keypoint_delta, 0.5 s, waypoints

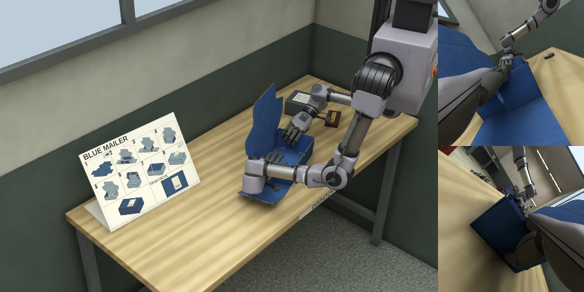R 301 1421 2022, -47 87 -15, -39 -35 -85, 17, tips 13 37 123, 22 69 124, 5 69 125, -13 70 121, -33 71 110. L 209 1430 1788, 30 85 43, -26 50 -82, 29, tips 55 -104 74, 30 -143 97, 5 -153 102, -20 -145 98, -44 -122 85. Base. Camera 1451, -1 58 82, 100 1 0

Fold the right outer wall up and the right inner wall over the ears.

R505502476485489530499508557t507525488i499492498m500496498r500496499l500498500 L499502500504497503501502496t500499500i500500500r500500500l500500501
